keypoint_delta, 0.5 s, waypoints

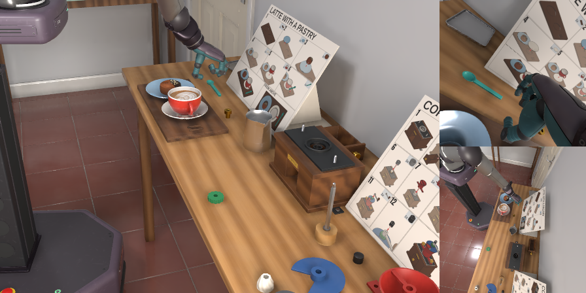R -11 640 1516, -1 100 -1, 95 1 32, 29, tips 17 16 109, 16 75 108, 6 44 75, -10 40 66, -22 39 60. Base. Camera 1488, 1 50 86, 100 -3 0

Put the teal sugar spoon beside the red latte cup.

R537542495495489577459488565t501514497i501490500m500500500r501500500l500500500 B500500500
